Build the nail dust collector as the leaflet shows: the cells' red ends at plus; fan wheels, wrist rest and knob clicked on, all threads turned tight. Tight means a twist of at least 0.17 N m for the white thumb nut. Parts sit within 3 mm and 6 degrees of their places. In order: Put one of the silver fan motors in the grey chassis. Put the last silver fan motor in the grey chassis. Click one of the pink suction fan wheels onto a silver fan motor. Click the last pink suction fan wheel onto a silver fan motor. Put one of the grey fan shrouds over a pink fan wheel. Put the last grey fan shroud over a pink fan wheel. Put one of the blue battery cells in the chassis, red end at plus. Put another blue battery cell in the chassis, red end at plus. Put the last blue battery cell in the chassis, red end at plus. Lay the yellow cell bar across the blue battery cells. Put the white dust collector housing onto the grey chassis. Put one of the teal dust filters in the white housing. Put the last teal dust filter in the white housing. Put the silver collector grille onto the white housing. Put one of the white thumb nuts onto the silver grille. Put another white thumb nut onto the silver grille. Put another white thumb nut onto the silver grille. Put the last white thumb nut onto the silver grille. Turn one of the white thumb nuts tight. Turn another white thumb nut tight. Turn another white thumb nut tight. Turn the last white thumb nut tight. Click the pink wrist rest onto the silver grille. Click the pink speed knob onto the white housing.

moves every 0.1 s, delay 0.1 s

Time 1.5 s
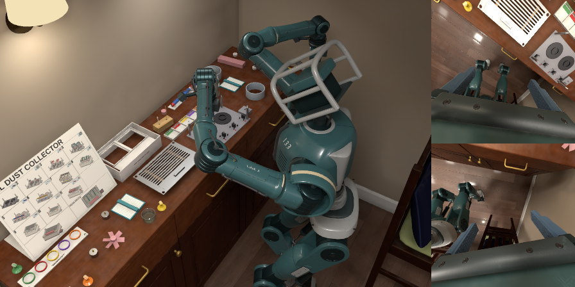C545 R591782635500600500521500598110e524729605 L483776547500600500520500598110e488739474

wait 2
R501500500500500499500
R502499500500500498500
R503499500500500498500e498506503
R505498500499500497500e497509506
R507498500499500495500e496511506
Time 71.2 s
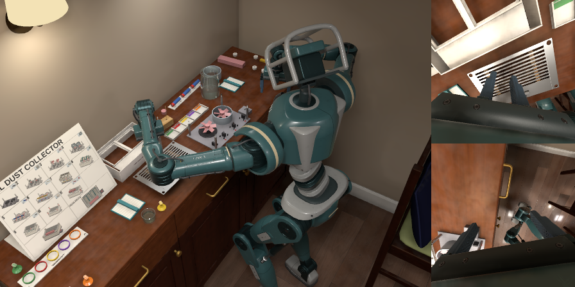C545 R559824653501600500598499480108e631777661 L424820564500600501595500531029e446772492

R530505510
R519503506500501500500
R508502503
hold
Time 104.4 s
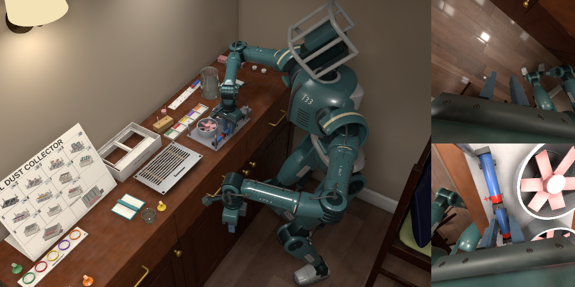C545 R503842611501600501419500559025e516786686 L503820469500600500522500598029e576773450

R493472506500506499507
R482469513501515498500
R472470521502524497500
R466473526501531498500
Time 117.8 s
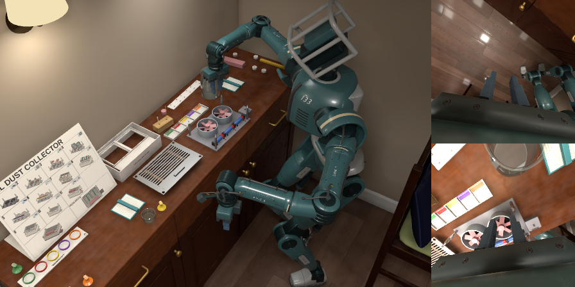C545 R491816651501600502579498561028e542765705 L497820472500600500527500596029e570773450

B504510449
B504512442
B504513435
B505514430
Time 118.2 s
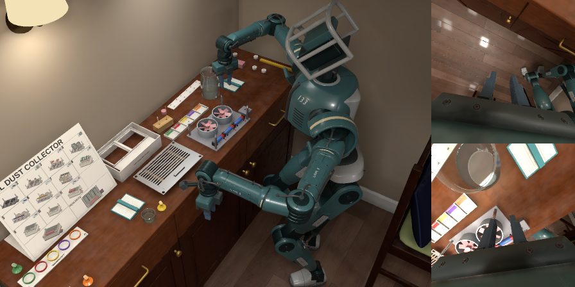C545 R502816662502600502588498548028e561765708 L481821484500600500541500591029e549773452

B506514425
R499500500 B506515422
B506515421
B506516420
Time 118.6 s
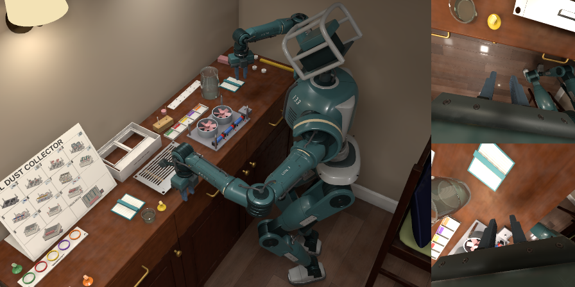C545 R521816675502600501596498527028e589765706 L461821507500600500560500580029e520773460

B506516419
B506515420
B506515423
B506515425
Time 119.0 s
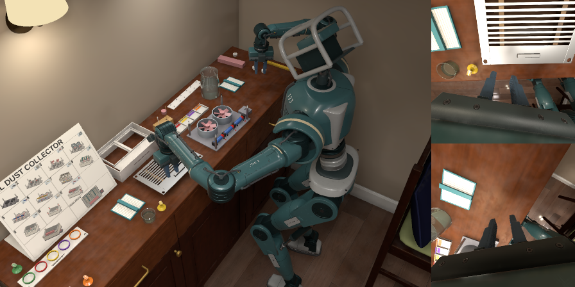C545 R544815683502600501600498503028e618765698 L445821535500600500578500563029e491773475

B505514430
B504512436
B504511441
B504510448
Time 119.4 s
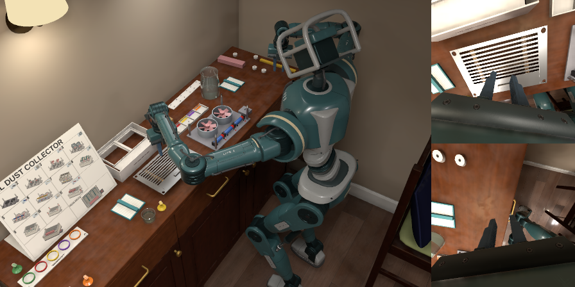C545 R566815686502600500598498481028e641765685 L437821563500600500590500545029e470773495

B503509455
B502507464
B502505473
B501504483
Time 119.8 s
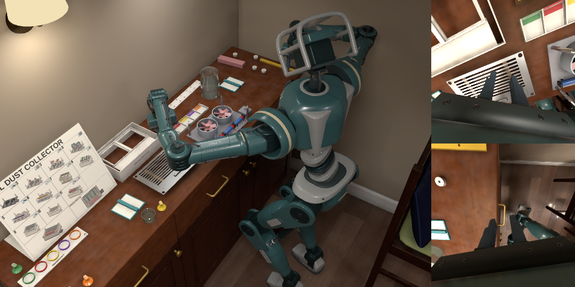C545 R580815686502600500595498468028e654765674 L436821582500600500595500532029e458773509

B501502492
hold
hold
hold
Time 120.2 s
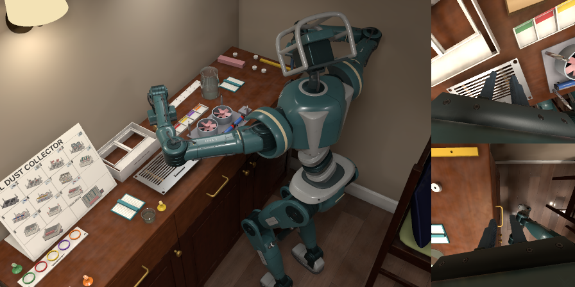C545 R583815686502600500594498465028e657765671 L435821586500600500596500529029e456773513

hold
R499501505500505500500
R497503511500511500500
R494507520500519500500
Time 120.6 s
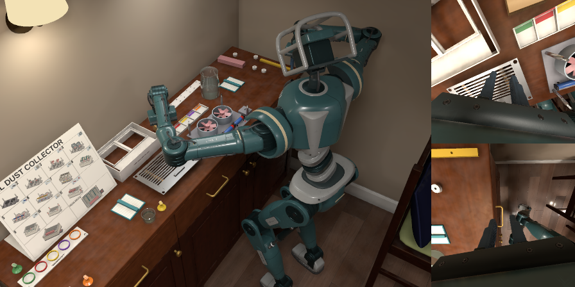C545 R583816686502600500593498462028e657765672 L436820586500600501596500529029e456773513

R491509529500528500500
R489511537500535500500
R488512541500539500500
R488513543501541500500
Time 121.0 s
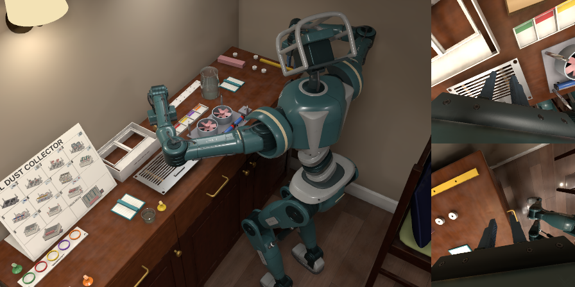C545 R580819698502600499571498429028e651765675 L436820586500600500596500529029e456773513

R488513543501542500500e474497510
R488514543501542500500
R488513544501542500500
R488517543501541500500
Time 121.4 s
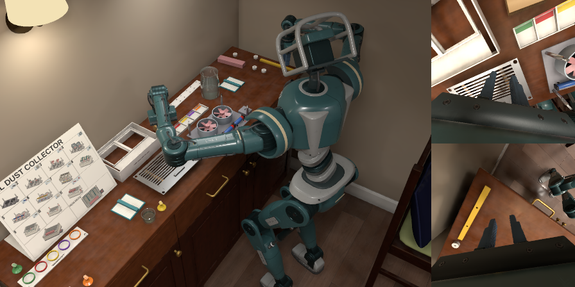C545 R574825717503600499516499401028e639764680 L435821586500600500596500529029e456773513

R488519542501540500500
R489523537501535500500
R491524528501527501500
R495521516501516500500
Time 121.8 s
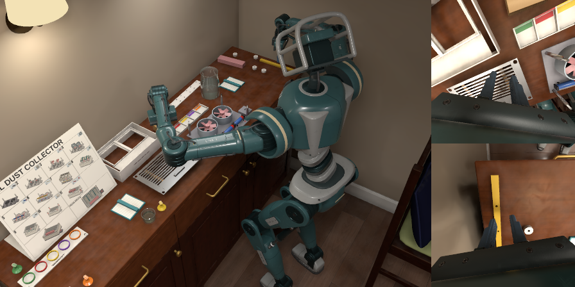C545 R569834734503600498459499409028e622768683 L435820586500600500596500529029e456773513

R499515506501506500500
R500507501
R500502500
hold
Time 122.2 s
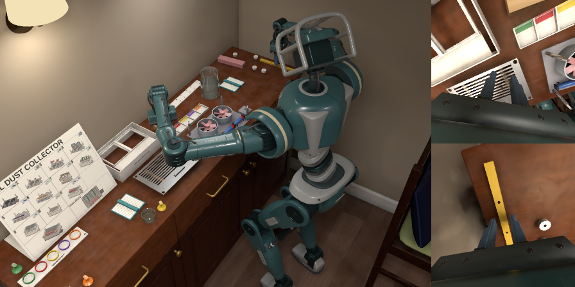C545 R568840738502600499446500416028e617772684 L435820586500600500596500529029e456773513

hold
R500504500
R500508500
R500510500
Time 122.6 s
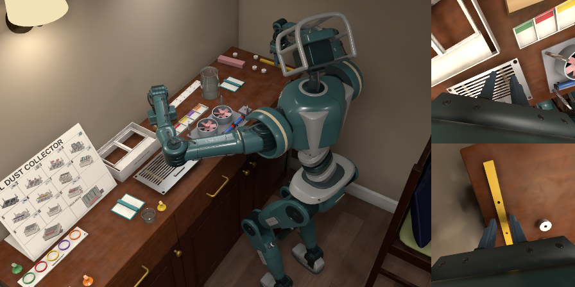C545 R568842738502600499446500416028e617772684 L435820586500600500596500529029e456773513

R500510500
R500507500
hold
hold
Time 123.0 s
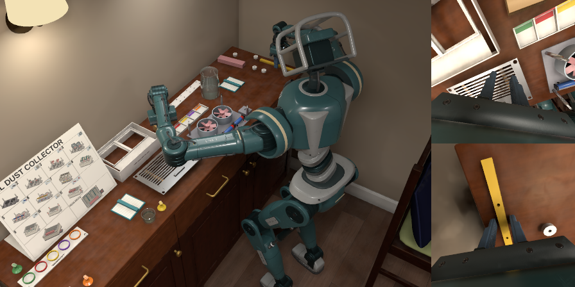C545 R568845738502600499446500416028e616774683 L436820586500600500596500529029e456773513

R500499500500501500472
hold
R500500500500500500500
hold
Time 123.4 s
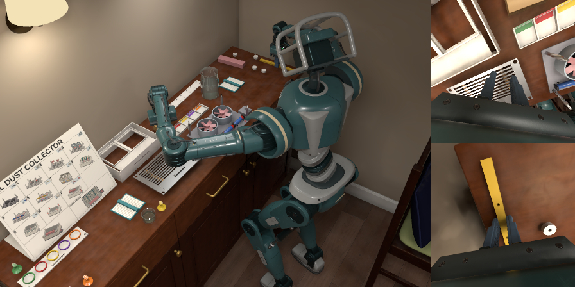C545 R568845738502600499445500416015e616774683 L435820586500600500596500529029e456773513

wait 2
R500494500
R500486499
R498479496500499500500
R495475491500497500500
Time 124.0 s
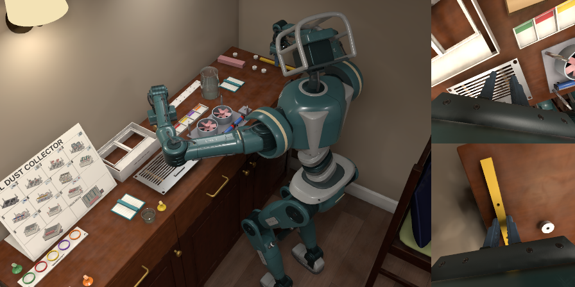C545 R568842738502600499446500416015e617773683 L435821586500600500596500529029e456773513

R489476479500492500500
R483480466500488500500
R479483457499486500500e510486499
R476486454499485500500
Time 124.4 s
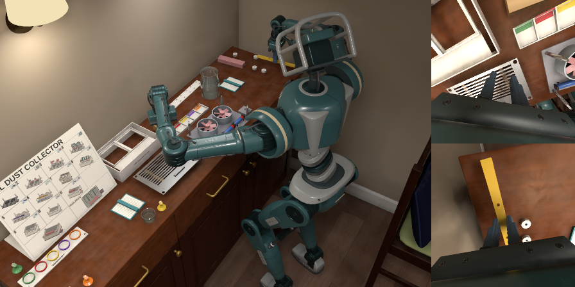C545 R563832729502600500455501411015e622768683 L435820586500600500596500529029e456773513

R475488452499484500500
R475490452499484500500
R475490452500484500500
R475491452500484500500
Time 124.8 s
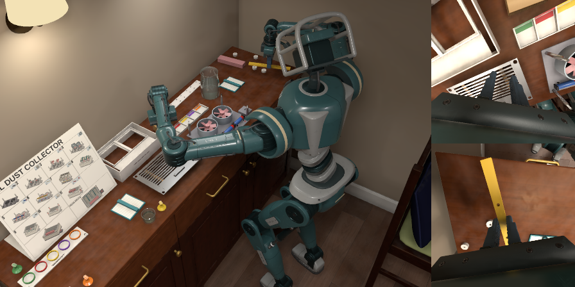C545 R553827709502600500477500403015e623763683 L435820586500600500596500529029e456773513

R475492451499483500500
R475493451499483500500
R474493452499484500500
R475493453500484500500e474491498
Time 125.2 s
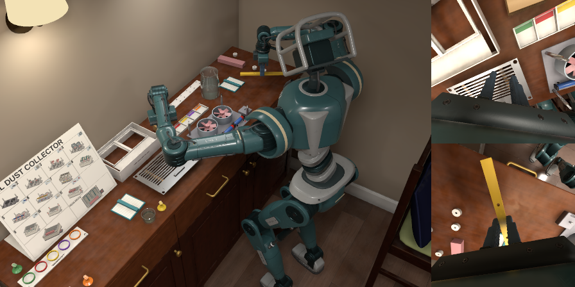C545 R543823688502600500502500400015e617762683 L436820586500600500596500529029e456773513

R475493451500483500500
R475494451499484500500
R475494452499484500500
R475495452500484500500
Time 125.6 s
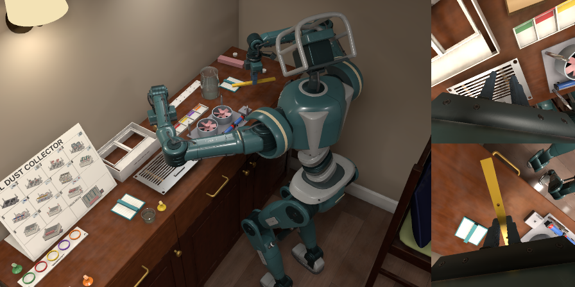C545 R531820664502600501529500404015e601758681 L436820586500600500596500529029e456773513

R475495451500484500500
R475495451500483500500
R475495452499483501500
R475496452499484501500
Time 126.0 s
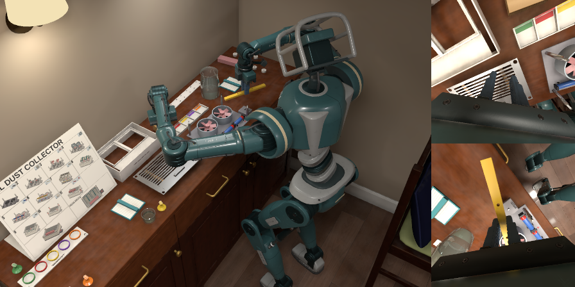C545 R520818643502600501552500415015e584757676 L435820586500600500596500529029e456773513

R475498452500484500500e461495478
R475499452500484500500
R476502454500484500500
R479506459500486500500
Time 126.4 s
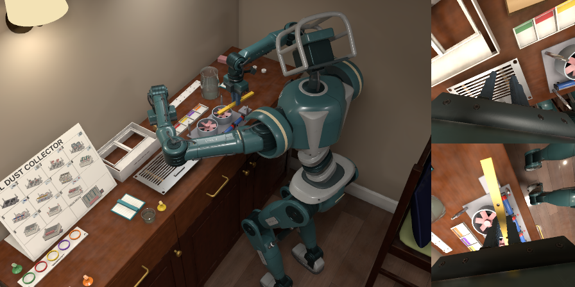C545 R510817625502600501569500428015e571755668 L435820586500600500596500529029e456773513

R485511470500490500500
R491517482499494501500
R496527493
R499534499500499500500
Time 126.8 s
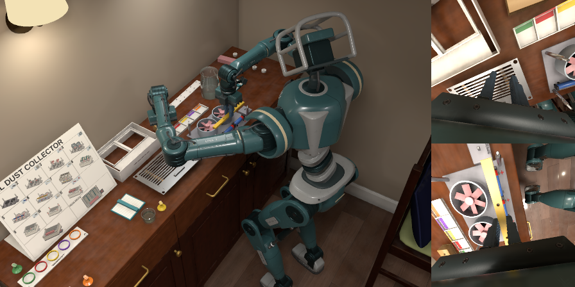C545 R503822612502600501580499440015e560759659 L435821586500600500596500529029e456773513

R500529500
R500519500
R500509500
hold
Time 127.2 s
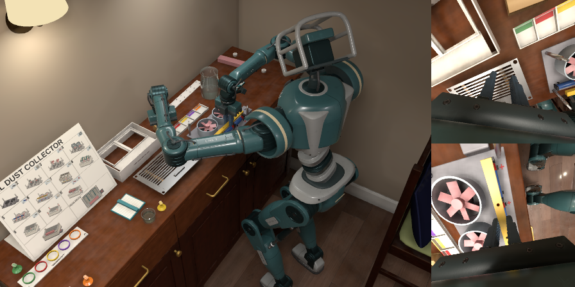C545 R503833611502600501581499441015e559765659 L435821586500600500596500529029e456773513

hold
hold
R500502499
R500504499
R500505499500501500500
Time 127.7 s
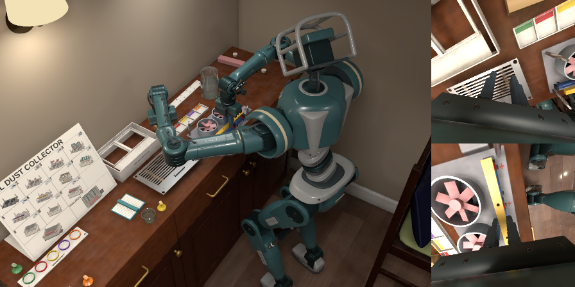C545 R503834611502600501581499441015e559765659 L435820586500600500596500529029e456773513

R500506500
R500508500
R500508500
hold
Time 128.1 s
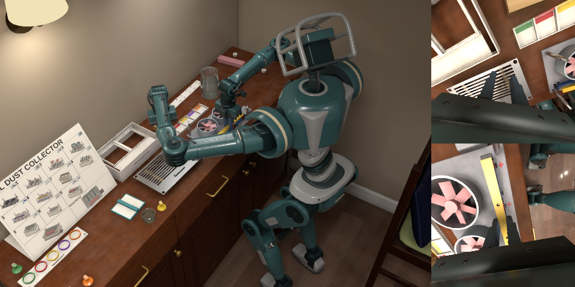C545 R503837611502600501580499440015e559767659 L436820586500600500596500529029e456773513

hold
hold
R501502500500500500510
hold
hold
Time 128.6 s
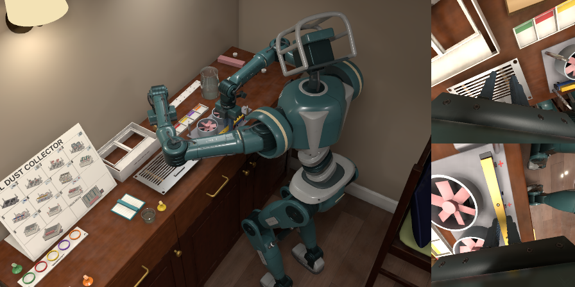C545 R503838611502600501580499440018e559767659 L436820586500600500596500529029e456773513

hold
hold
hold
R500493500 L495501499500498500490
R500485501500499500500 L489501498500495500500
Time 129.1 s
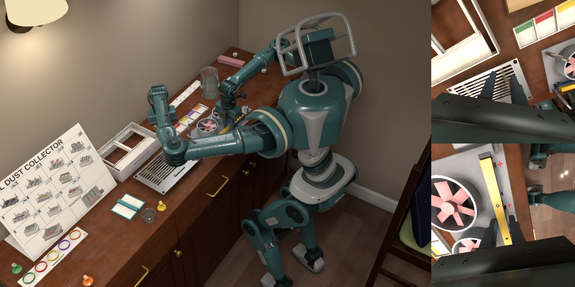C545 R503837611502600501580499440025e559767659 L435821586500600500595500530024e456773513

R503475504500497500500 L479503496500490500500
R507468509500494500500 L469504495500485500500
R516469520500487500500 L461505493500481500500
R525475531500481500500 L455506492500478500500
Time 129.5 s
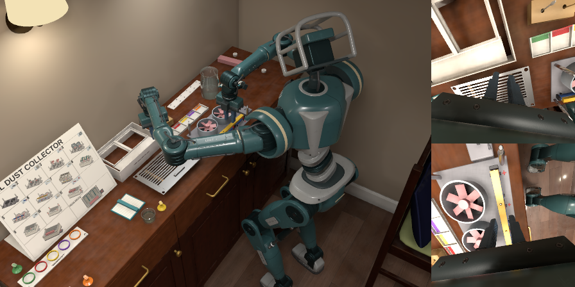C545 R506827614501600501584500446025e561762661 L425822584500600500589500545019e455773514

R531483539500476500500 L453507492500477501500
R532490541500474499500 L454506492500477501500
R533496542500473499500 L458505492500480501500
R534499542500473500500e547500522 L464504494500483501500
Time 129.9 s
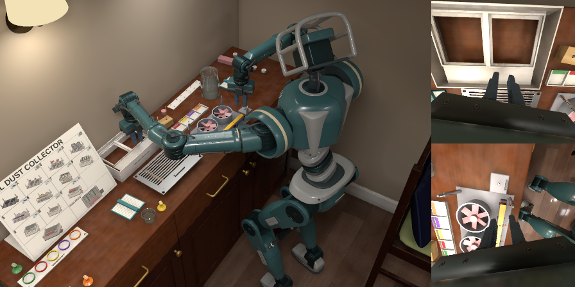C545 R519820630501600501598499480025e577759673 L405825580501600500569499573019e454774522

R535501543500473499500e549500519 L475502496500488501500
R535503543500472499500 L484501497500492501500
R534504542500472499500
R534504543500472500500
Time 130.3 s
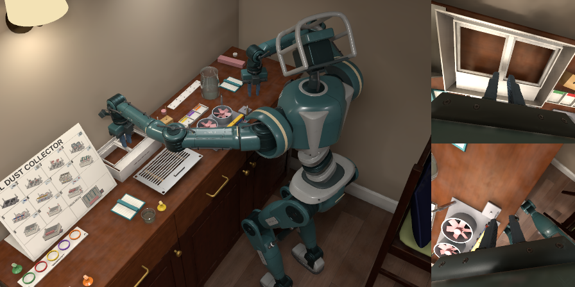C545 R534821649501600501598499521025e599760681 L395826579500600500556500583019e454774532

R534504543500473500500 L499500500
R534505542501473499500
R531506539501474499500
R528507535500477499500e532502497
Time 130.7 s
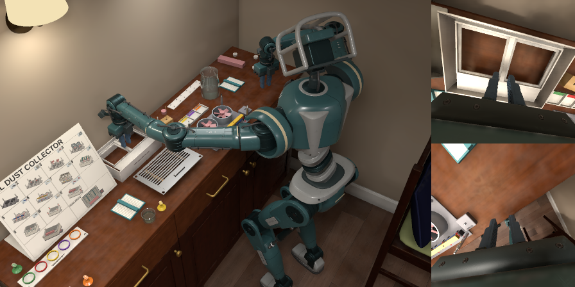C545 R548823667502600500581498558025e619764683 L395826579500600500556500583019e454774532

R520506525500484500500
R511505514500491500500
R505503506 L500500500
R501501502501499500500
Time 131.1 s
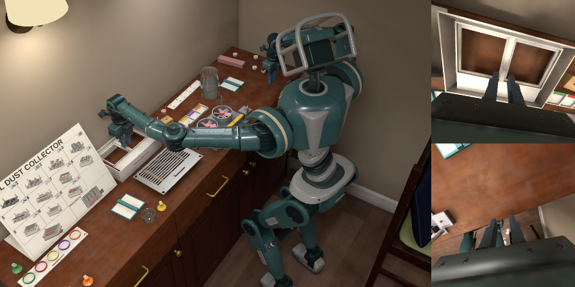C545 R556825676502600500568499574025e630765682 L395826579500600500556500583019e454774532

hold
R500500500500500500500
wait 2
L500503500
L500507500
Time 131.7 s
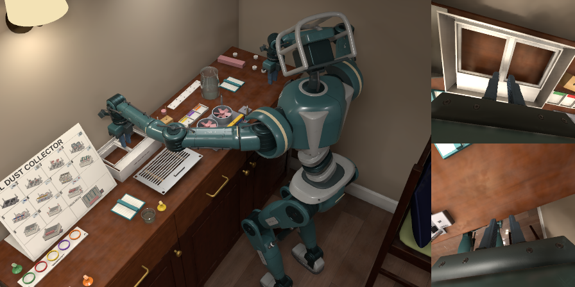C545 R556825677502600500567499574025e631765682 L395826579500600500556500583019e454774532

L500511501
L500513501
L500512500
L500509500
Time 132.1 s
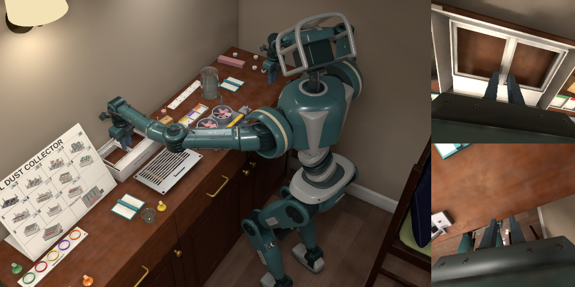C545 R556825677502600500567499574025e631765682 L395830579500600500556500583019e454776532

L500505500
hold
hold
L500500500500500500481
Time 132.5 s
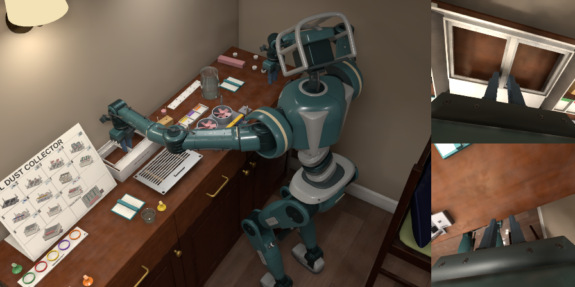C545 R556825677502600500567499574025e630765682 L395833579500600500556500583019e455777532

hold
hold
hold
hold
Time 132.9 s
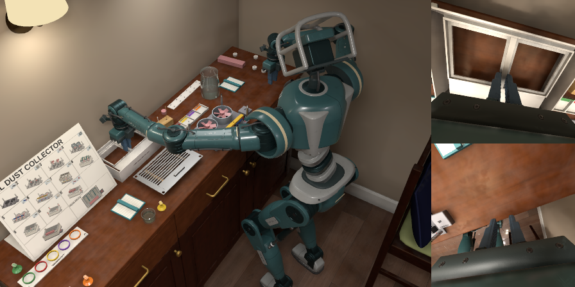C545 R556825677502600500567499574025e630765682 L395833579500600500556500583010e455777532

hold
L500494500
L500485500e500490498
L501471501
L503460501
L509453503
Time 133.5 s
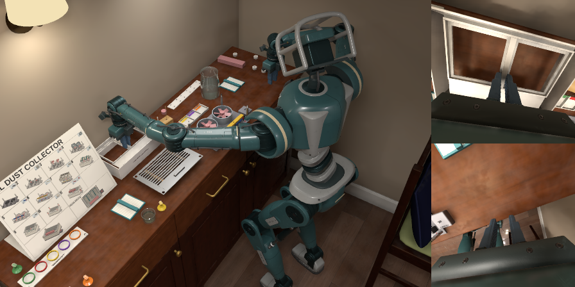C545 R556825677502600500567499574025e630765682 L395827579500600500556500583010e454773532

L516451507
L526457511
L535464515500501499500
L541473518e501492490
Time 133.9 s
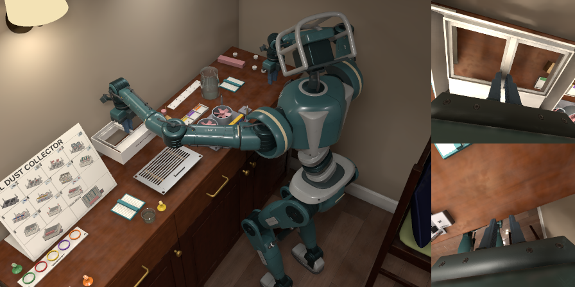C545 R556825677502600500567499574025e630765682 L402807582499600500556500583010e454767529

L545481520e501493491
L549489521500501500500
L550494521
L550499522500501499500
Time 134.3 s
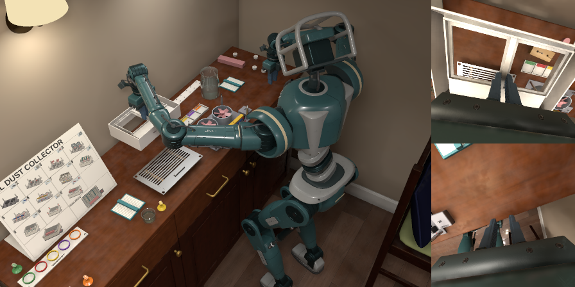C545 R556825677502600500567499574025e630765682 L421798590499600500557500582010e454764525

L550502522
L550505522500501499500
L550507522e500501512
L550507522500501499500
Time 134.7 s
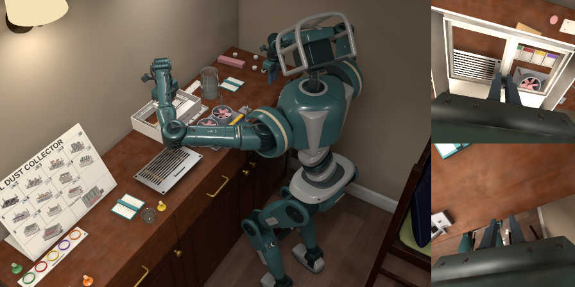C545 R556825677502600500567499574025e630765682 L442798599499600500558500582010e454766527

L549506521
L550507522500502499500
L550508522
L549508521
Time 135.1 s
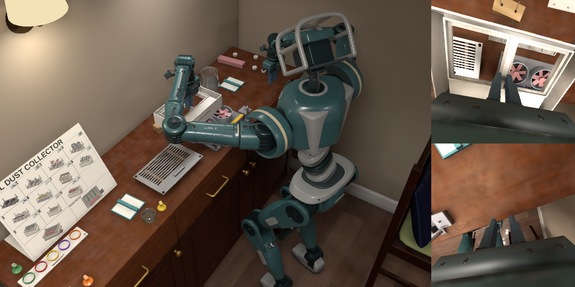C545 R556825677502600500567499574025e630765682 L464801608500600500559500581010e455766536

L547508520e505501528
L544509519e506499527
L539509517500501500500
L527508512
